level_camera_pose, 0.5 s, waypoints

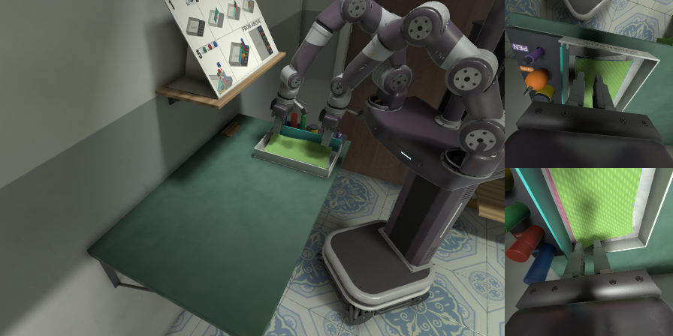R 91 626 1003, -17 98 9, -46 0 -89, 20. L 266 625 912, -8 100 4, -47 0 -88, 20. Base. Camera 704, -1 64 77, 100 1 0
R523657501483598509454500411020 L567656478492600504453500412020 B500500500

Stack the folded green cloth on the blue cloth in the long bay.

R523652496483598509454500411020 L565651474492600504453500412020
